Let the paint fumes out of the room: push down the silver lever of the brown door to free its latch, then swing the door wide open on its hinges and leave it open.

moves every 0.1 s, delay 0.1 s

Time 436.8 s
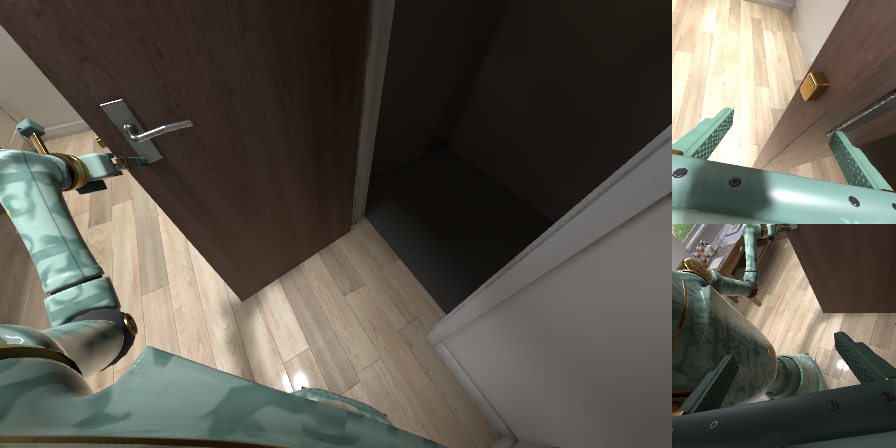C553 R567530279420557515539531587110e629559236 L366597370487558580597491523110e406603273

L484499516500495502500e476484500
L489499512501496501500e482487499
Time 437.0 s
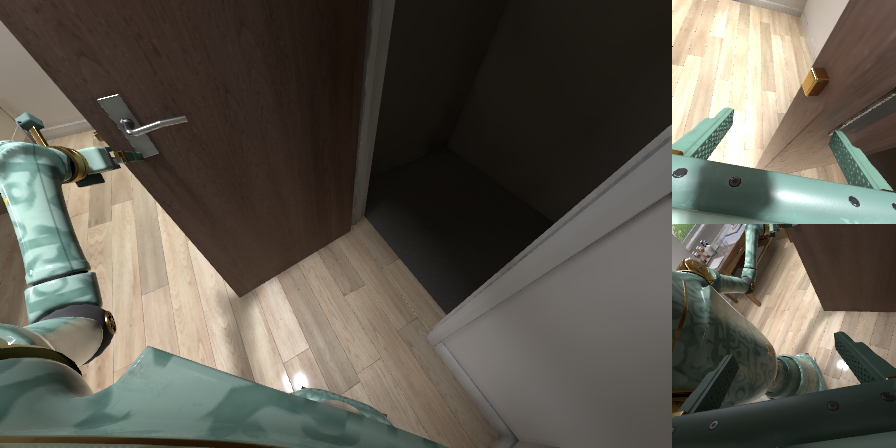C553 R567530279420557516539531587110e629559236 L361597375482558579596493527110e399599274

L494499507e490492499
Le496498499
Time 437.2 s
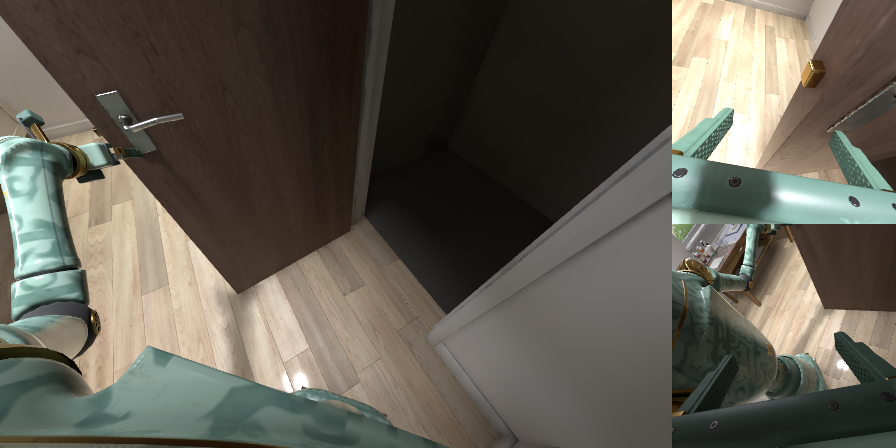C553 R567530279420557515539531587110e629559236 L358597378479558579595493530110e395596274

hold
hold
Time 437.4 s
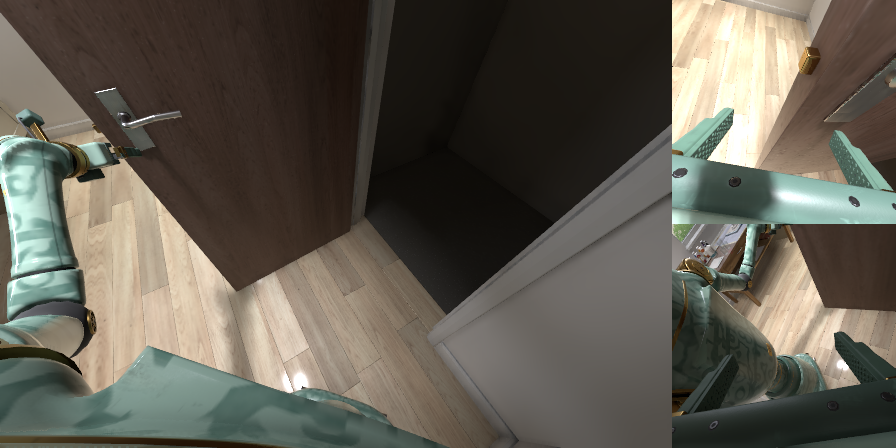C553 R567530279420557515539531587110e629559236 L358596378479557579595493531110e394595274

hold
L500500499
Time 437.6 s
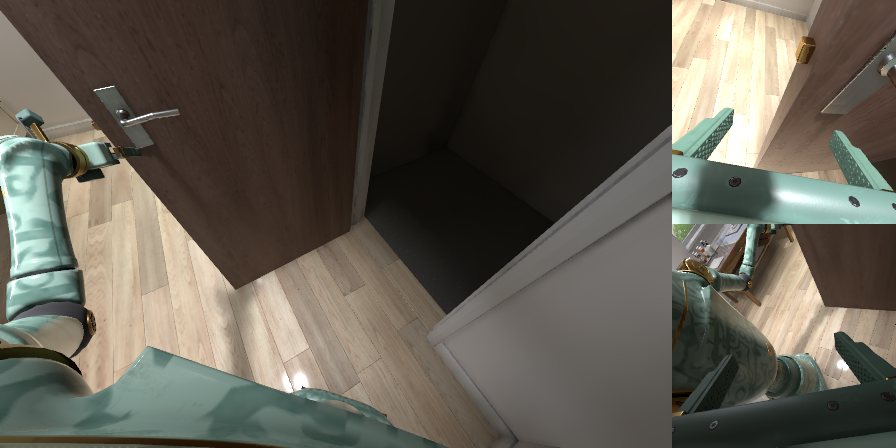C553 R567530279420557515539531587110e629559236 L358596378479557579595493530110e394595274

hold
L501501499
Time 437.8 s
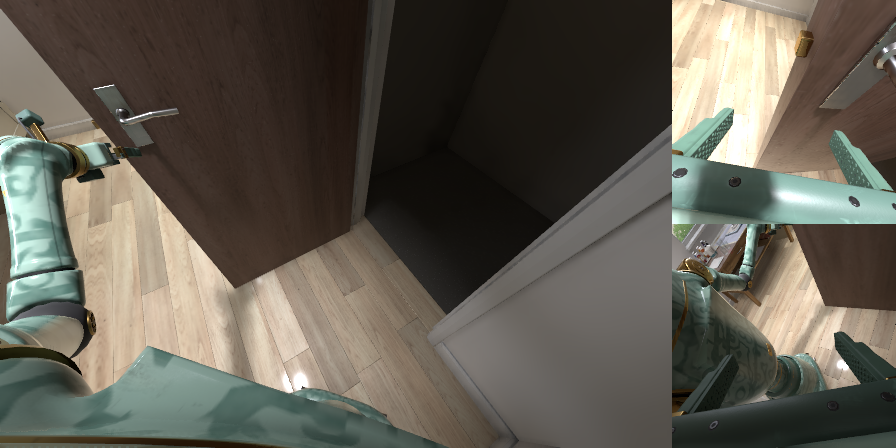C553 R567530279420557515539531587110e629559236 L358596378479557579595493530110e394595274

hold
hold
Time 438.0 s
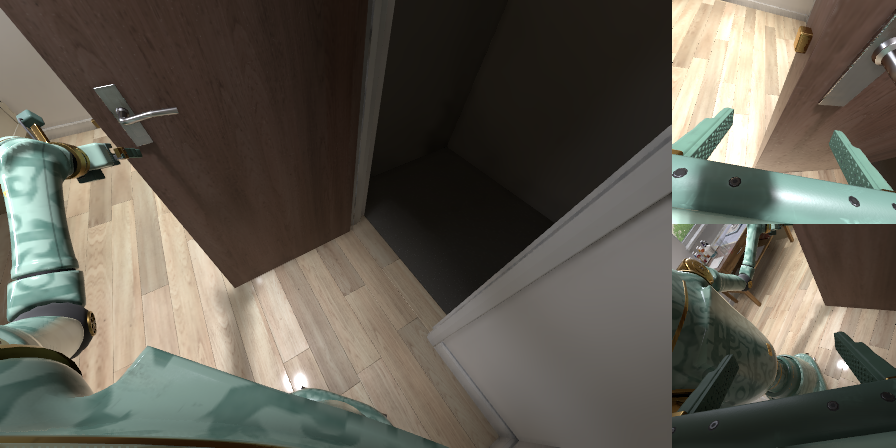C553 R567530279420557515539531587110e629559236 L359597378479557579595493530110e394596273

hold
L504496490
L509492480
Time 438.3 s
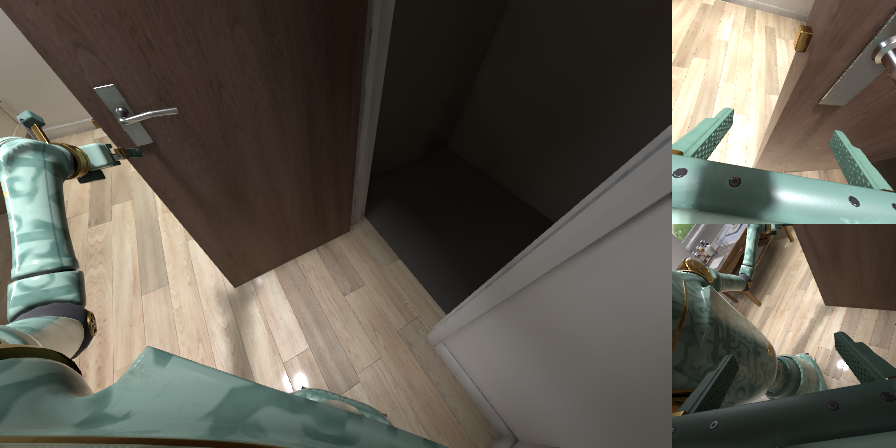C553 R567530279420557515539531587110e629559236 L359597378479557579595493530110e394596273

L514488471
L517487466e505511477
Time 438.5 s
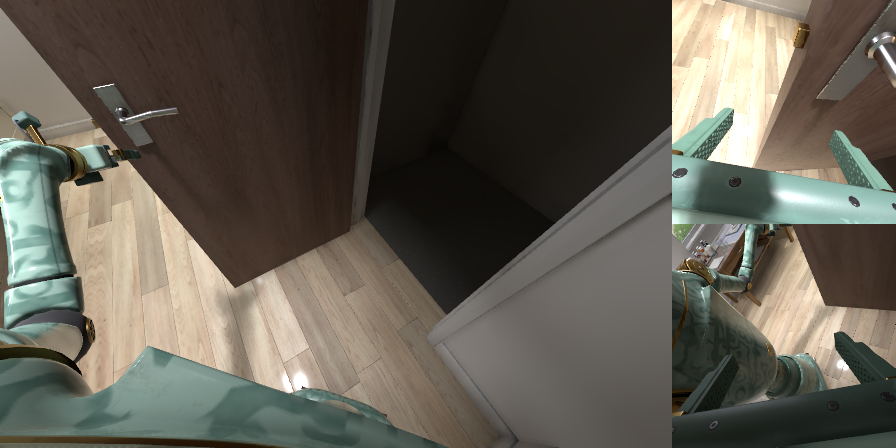C553 R567530279420558515539531587110e629559236 L360595374479557579595493530110e395597270

L518486463e507511477
L517486464e505509477
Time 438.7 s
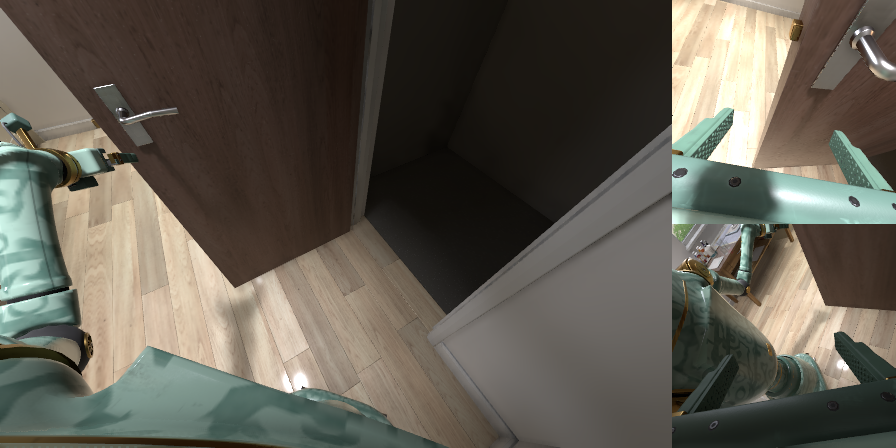C553 R567530279420558515539531587110e629559236 L364592367479557579595493530110e396600265

L514489470e503505481
L510492479499500500500
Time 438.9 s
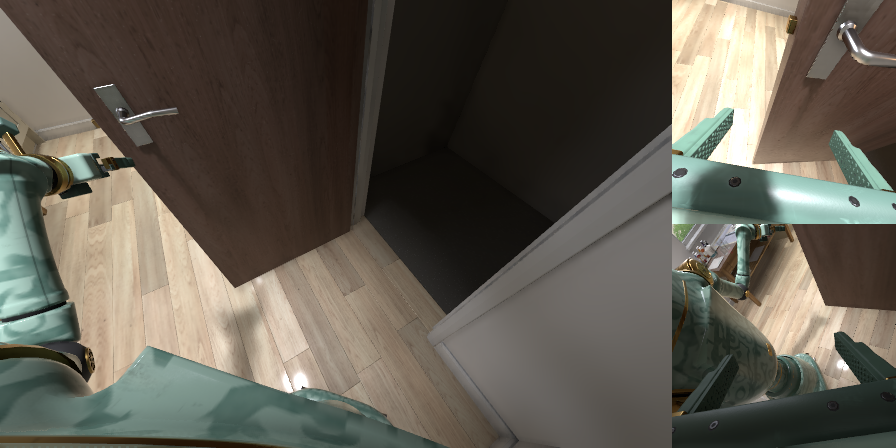C553 R567530279420557515539531587110e629559236 L368589359479557579595493531110e397602260

L505496489
R500500500 L502499496
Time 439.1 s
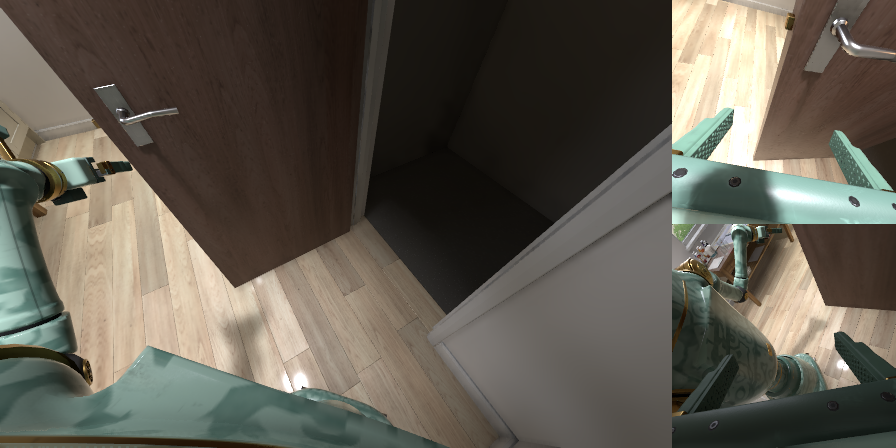C553 R567530279420557515539531587110e629559236 L370588354478557579595494531110e397602257

hold
hold
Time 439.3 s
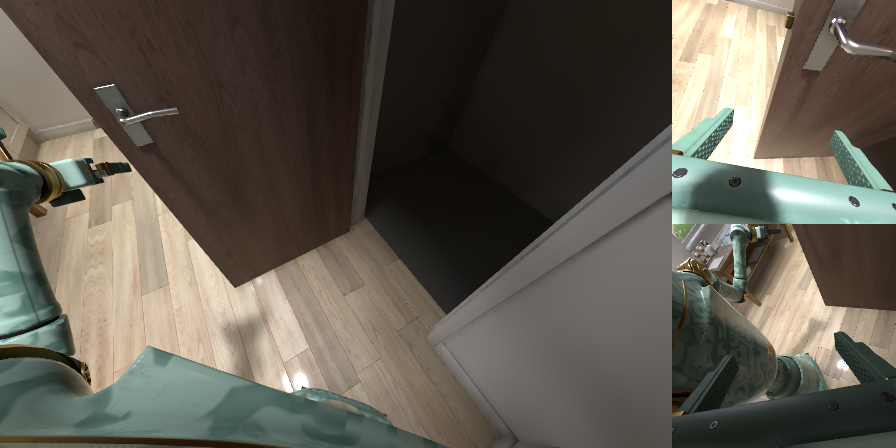C553 R567530279420557515539531587110e629559236 L371588353478558579595494531110e397602256

hold
hold
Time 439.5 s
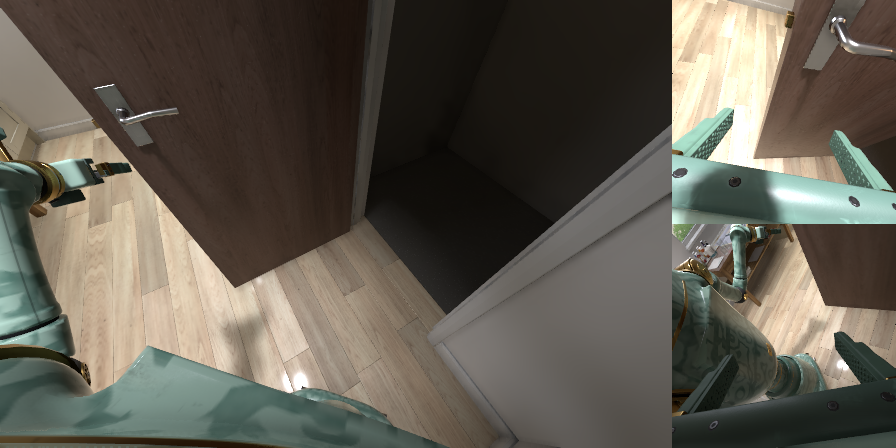C553 R567530279420557515539531587110e629559236 L371588353479558579595494531110e397602256

hold
hold
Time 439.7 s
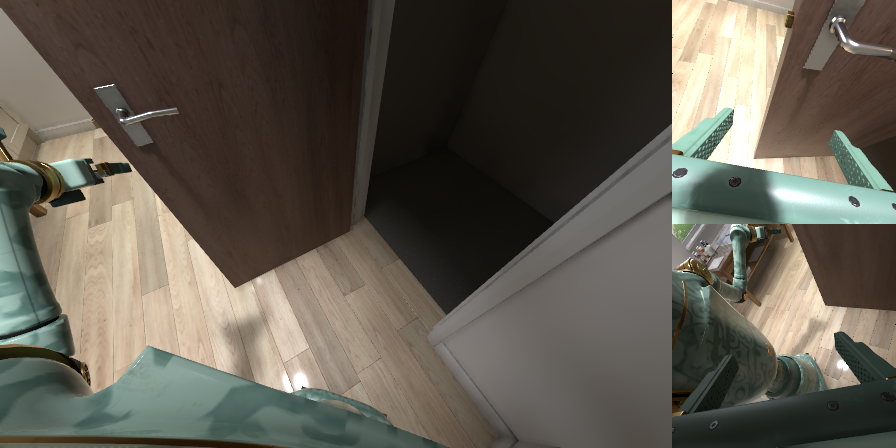C553 R567530279420557515539531587110e629559236 L371588353479558579595494531110e397602256

hold
hold
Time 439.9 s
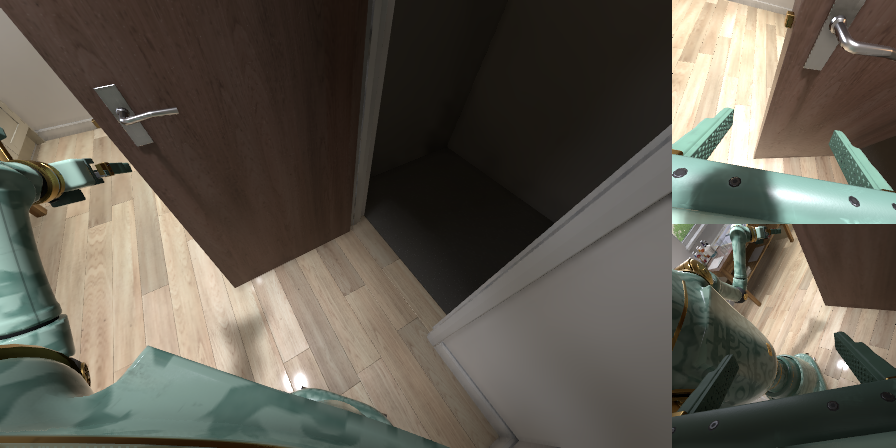C553 R567530279420557515539531587110e629559236 L371588353479558579595494531110e397602256

done
